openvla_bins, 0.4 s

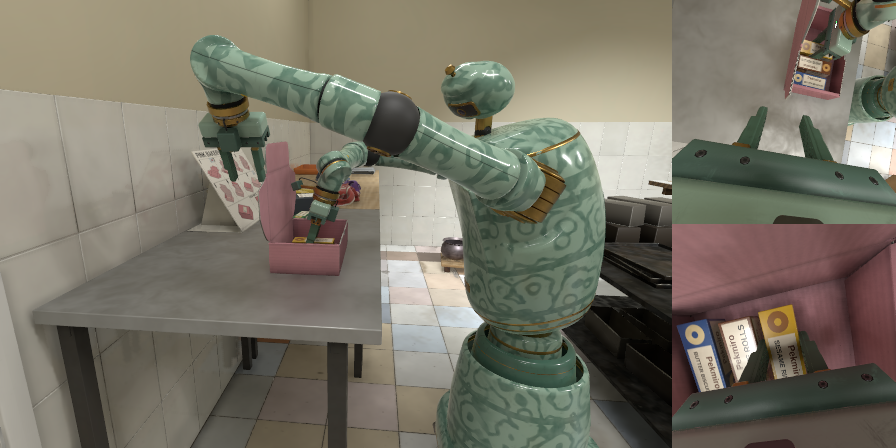R -68 49 1006, -30 91 27, 10 -25 96, 41. L -175 -98 731, 6 74 67, 99 2 -12, 46. Base. Camera 1131, 0 -97 -25

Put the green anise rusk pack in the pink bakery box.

129 129 128 128 128 128 130 128 128 128 128 128 128 107 128 128 128
